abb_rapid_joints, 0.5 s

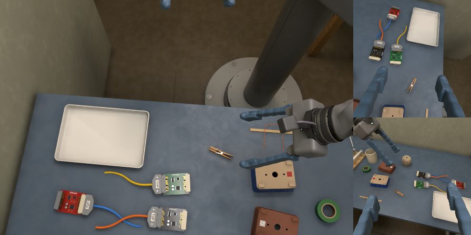R joints 65 52 -33 144 -128 91 -9, 424 -86 395, 53 65 -54, 84 -49 22, 124. L joints 55 55 -36 125 -132 99 -18, 519 182 280, 43 -46 -78, -72 -69 1, 90. Camera 746 211 975, -20 -23 -95, -74 67 -1
T_ROB_R: MoveAbsJ [64.6,52.1,-32.8,143.8,-128.2,90.7,-9.0], vmax, fine, tool0;
T_ROB_R: g_MoveTo 124.0;
T_ROB_L: MoveAbsJ [55.4,54.6,-36.5,124.7,-132.0,99.1,-17.9], vmax, fine, tool0;
T_ROB_L: g_MoveTo 90.0;

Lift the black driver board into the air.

T_ROB_R: MoveAbsJ [64.6,52.2,-32.8,143.8,-128.1,90.7,-9.1], vmax, fine, tool0;
T_ROB_L: MoveAbsJ [49.8,44.5,-39.6,97.9,-131.5,81.7,-35.0], vmax, fine, tool0;
